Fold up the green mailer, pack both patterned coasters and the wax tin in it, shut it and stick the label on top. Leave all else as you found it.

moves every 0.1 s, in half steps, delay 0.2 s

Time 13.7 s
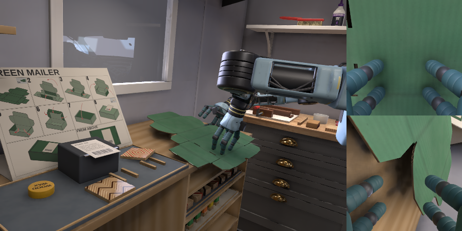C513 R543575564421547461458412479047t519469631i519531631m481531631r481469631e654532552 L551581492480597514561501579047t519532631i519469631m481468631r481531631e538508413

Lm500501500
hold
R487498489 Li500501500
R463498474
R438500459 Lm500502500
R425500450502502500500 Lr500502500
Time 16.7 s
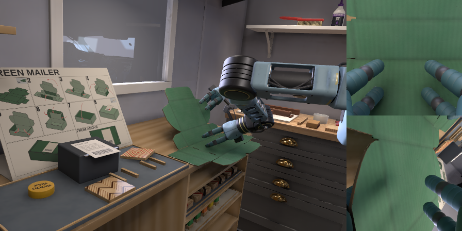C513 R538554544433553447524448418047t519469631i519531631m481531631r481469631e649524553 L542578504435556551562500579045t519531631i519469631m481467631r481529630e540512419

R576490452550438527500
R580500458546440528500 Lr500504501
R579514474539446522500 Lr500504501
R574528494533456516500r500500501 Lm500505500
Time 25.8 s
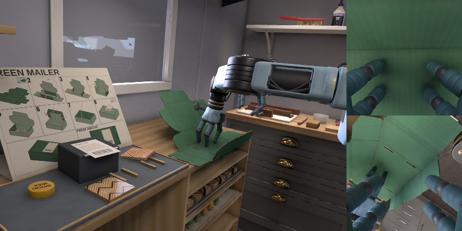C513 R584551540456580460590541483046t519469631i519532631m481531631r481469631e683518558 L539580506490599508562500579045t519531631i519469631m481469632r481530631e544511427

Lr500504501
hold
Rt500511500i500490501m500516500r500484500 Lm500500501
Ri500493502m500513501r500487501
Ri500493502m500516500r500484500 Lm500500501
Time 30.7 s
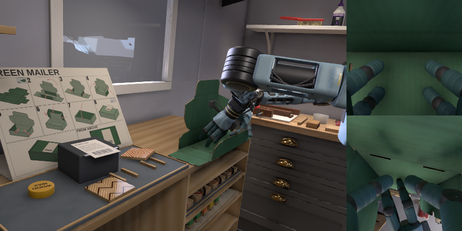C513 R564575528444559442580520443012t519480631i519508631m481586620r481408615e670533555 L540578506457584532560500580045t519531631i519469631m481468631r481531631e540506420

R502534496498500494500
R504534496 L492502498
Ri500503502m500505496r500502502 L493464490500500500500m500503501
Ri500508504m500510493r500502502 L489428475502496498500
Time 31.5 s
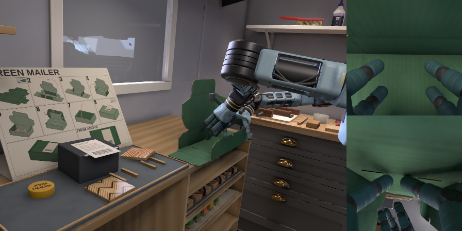C513 R565578527445559441579515441007t519480631i519503628m481589617r481403610e670534555 L539567499457584533557497582045t519531631i519469631m481471632r481535632e538499409

L428510422520434429500m500499500
L424524420524428423500
L422528420524426421500
L422528422524426421500
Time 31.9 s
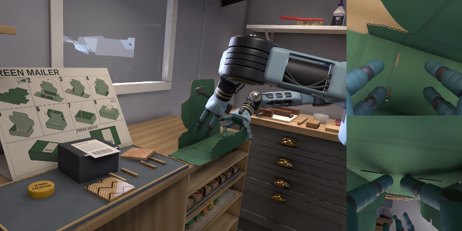C513 R565578527445559441579515441008t519480631i519504627m481590616r481402609e670533555 L529564485479592532523473593045t519531631i519469631m481470631r481531631e536504390

L424526428522426421500
R500530504500500498500 L427528446516430421500
L430530472508434423500
L436530503500440424500
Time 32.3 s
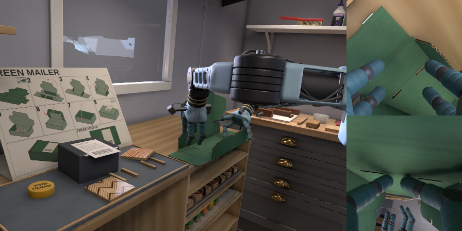C513 R565578527445559441579515441008t519480631i519504627m481589617r481402609e670533555 L518568472504591541472462588045t519531631i519469631m481469631r481531631e537510378

R500528506 L440530533492444422500
L454524543489458437500
L472516532492474462500
L489508517
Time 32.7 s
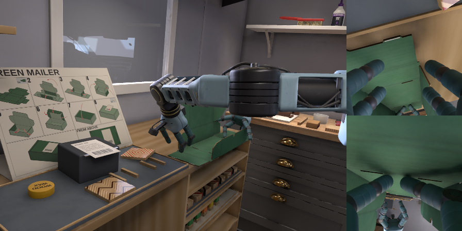C513 R565578527445559441579515440007t519480631i519503627m481589617r481402609e670533555 L508572470529583549428485568045t519531631i519469631m481469631r481531631e536516383

hold
hold
hold
hold
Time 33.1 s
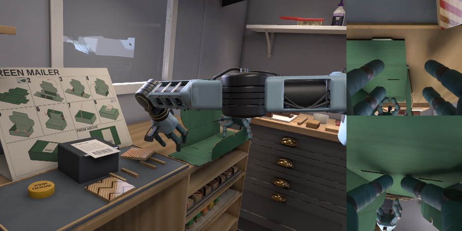C513 R564578527445559441579515440008t519480631i519504627m481589617r481402609e670533555 L505574473537579550420500560045t519531631i519469631m481469631r481531631e536518392

L498502506
L496504508
hold
L496504508
hold
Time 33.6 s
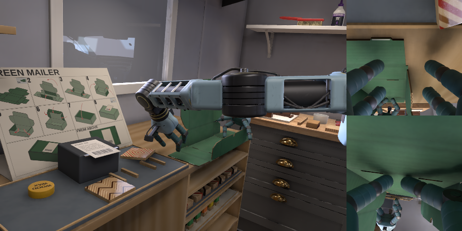C513 R564578527445559441579515440008t519480631i519504627m481589617r481402609e670533555 L504574474536579550420499560045t519531631i519469631m481469631r481531631e536518393

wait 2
Ri500502503m500501499r500507507
Ri500501503m500502499r500509509
Ri500500502m500503498r500511510
Ri500500502m500503498r500512511
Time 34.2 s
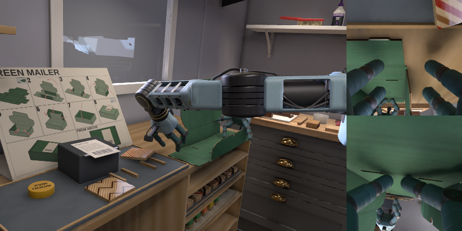C513 R565578527445559441579515441008t519480631i519504627m481589617r481402609e670533555 L504574474536579550420499560045t519531631i519469631m481469631r481531631e536518393

Ri500501503
Rm500498502r500513512
hold
hold
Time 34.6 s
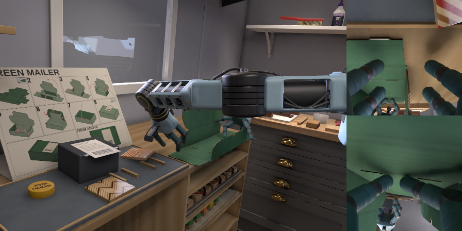C513 R565578527444559441579515440007t519480631i519503627m481593614r481404611e670533555 L504574474536579550420499560045t519531631i519469631m481469631r481531631e536518393

R498530504
hold
hold
L520516529
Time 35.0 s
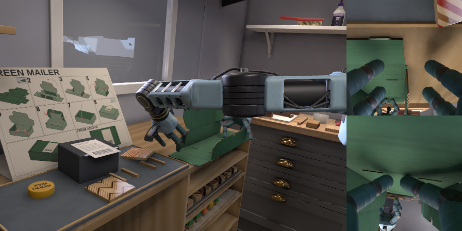C513 R565578527443558442578516440007t519480631i519503628m481591616r481406614e670533555 L504574474536579550420499560045t519531631i519469631m481469631r481531631e536518393

L543526550
L566526539496498502500e499494484
L575514510494498504500
L582500496489498511500
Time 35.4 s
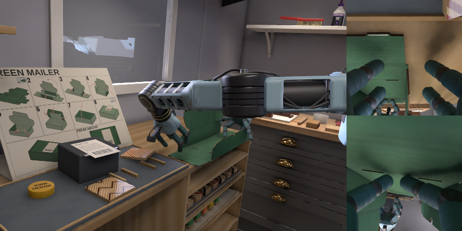C513 R565578527443558442578516440007t519480631i519503628m481591616r481406614e671533555 L508576477536579550420499560045t519531631i519469631m481469631r481531631e536519394

L586492503483500517500
L586486527467500528500
L579484548456500540500
L566488567459496556500r500495500
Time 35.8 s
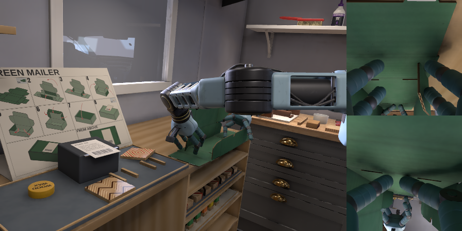C513 R565578527444559442579516440005t519480631i519501627m481591616r481410617e670533555 L523576478529585544419497559045t519531631i519469631m481469631r481534631e536513387

Ri500509505r500495496 L550498579472494568500r500492500
Rt501502500i500515506r500495495 L533516588490494579500r500491500
Rt501501501r500495495 L510522580506494580500r500492500
Rt502499502r500496496 L497514552513496559500
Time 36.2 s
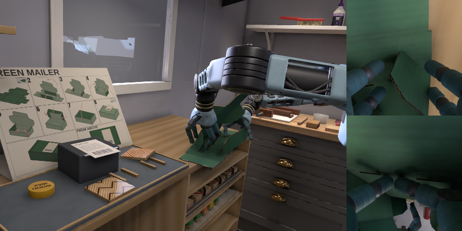C513 R566578528444560443578516440000t518481630i519497625m481591616r481414620e671533555 L532574485504596529419486556045t519531631i519469631m481469631r481535631e536504396

Rt502499503r500499499 L500510532505498528500r500498500e508488542
L506508506483496489500r500502500e505492528
L507502482470498458500r500503500
L494500454477500441500r500504500
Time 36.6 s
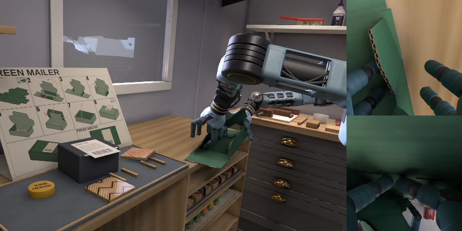C513 R566579529443559443578518440004t519480631i519500625m481591616r481407614e672533555 L532575493475589537428457554045t519531631i519469631m481469631r481528631e537500402

Rt499499500i500506504 L472498431495504436500
Ri500506504 L443500411515504441500
Rt499497499i500507504 L427502402525504449500r500502500
Rt498498500i500510505 L434502397528502460500r500501500
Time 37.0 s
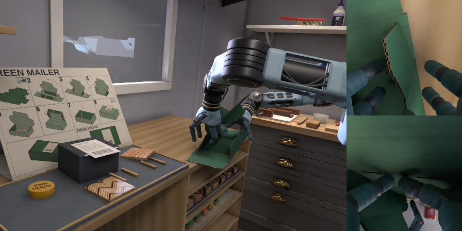C513 R565578529443559443578517440004t519481631i519501626m481591616r481408615e671533555 L533575487503596528421485559045t519531631i519469631m481469631r481531631e536504397

Rt498499501i500512506r500503503 L460502396523500473500r500500499
R495524488t499501501i500514506r500507505 L512500395r500499500
R497524488 L563498396502500494500
R499524486 L597498399496500498500
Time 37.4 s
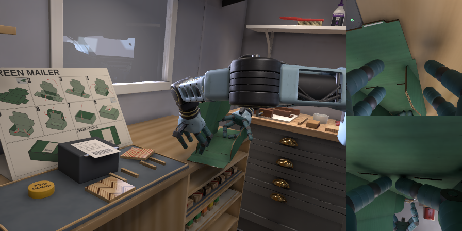C513 R565579528444560442579516440004t517478631i519498623m481591616r481404611e671533555 L523574470528587542420498559045t519531631i519469631m481469631r481532631e537512379

R503524486t503502500i500504504r500503503 L605500408494500500500
Rt505503500r500503503 L596510451494500500500
R501524486t506504499r500505505 L576518500e504498492
Rt507507499i500507505r500505505 L534520540496502498500e476494537
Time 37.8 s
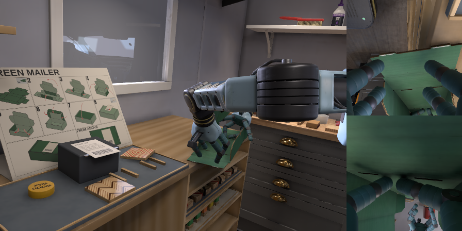C513 R565579528443559443578517440004t517479631i519499623m481591616r481407614e671533555 L538574451529586542419499558045t519531631i519469631m481469631r481531631e548512356

Rt506509497i500509505r500505505 L493514560496502500500
Rt505511497i500511505r500507506 L466506572
L462500578494500504500
Rt498502501i500505504r500499499 L477492585488500509500
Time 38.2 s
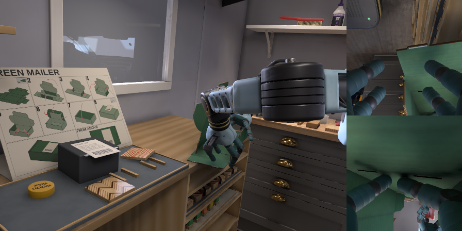C513 R565578528443559442578518440006t520479631i519501626m481591616r481407614e671533555 L545576455529587540419500559045t519531631i519469631m481469631r481531631e544512361

Rt496502501r500499499 L499488590481500515500
Rt494503501 L523484589475500519500
Ri500508505r500501501 L544486580471498524500e484456617
Rt499503499i500513506 L563488559471498524500e494456606
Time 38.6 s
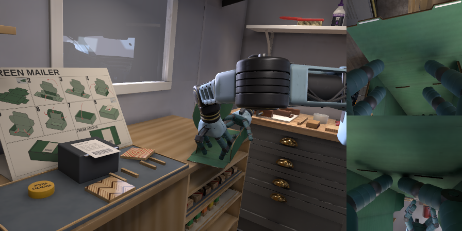C513 R565579527443559442579517440004t518479632i519500625m481591616r481405612e671533555 L540576469526590534420501560045t519531631i519469631m481469631r481531631e538510377

Rt502499499 L572492536473500521500e501460588
L557498517481500513500e503476556
Rt503497500i500510506r500506506 L526502505492500506500m500496500
Ri500513506r500507507 L475508487510500493500m500494500
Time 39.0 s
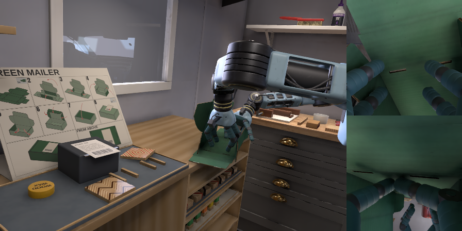C513 R566579527445559441579516441000t515483631i519497624m481592615r481403610e671533555 L549573480513597518419500559045t519531631i519469631m481473631r481531631e536503396

Ri500514506r500508507 L430510466525500481500m500492501
Rt502499500m500496503 L404512429535500474500
Rt503498501r500505505 L404512399537498474500m500499500
Rt504498501i500514506m500496503r500507506 L431518380541490484500t500501500m500501500
